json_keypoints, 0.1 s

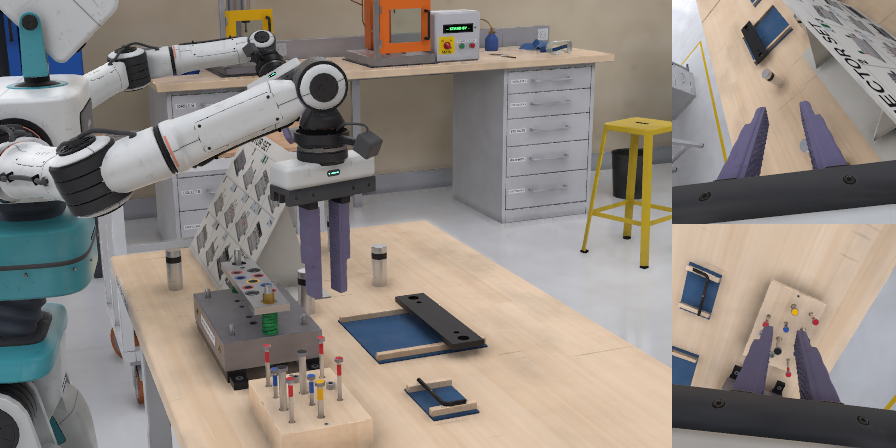R 480 -530 219, 0 0 -100, -91 -42 0, 27. L 547 349 264, 21 -75 -62, -87 15 -47, 39. Base. Camera 320 -1742 636, 14 95 -27, 99 -15 -3
{"right": {"points": [479.7, -530.4, 339.1, 501.2, -520.4, 219.2, 458.8, -539.9, 219.0]}, "left": {"points": [521.1, 438.8, 339.0, 521.2, 353.0, 250.1, 572.1, 344.3, 277.9]}, "base": [0.0, 0.0, 0.000]}

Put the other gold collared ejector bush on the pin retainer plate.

{"right": {"points": [479.9, -530.3, 339.3, 501.3, -520.2, 219.3, 458.9, -539.8, 219.2]}, "left": {"points": [522.1, 446.4, 333.4, 524.3, 357.2, 248.1, 578.2, 355.7, 271.1]}}
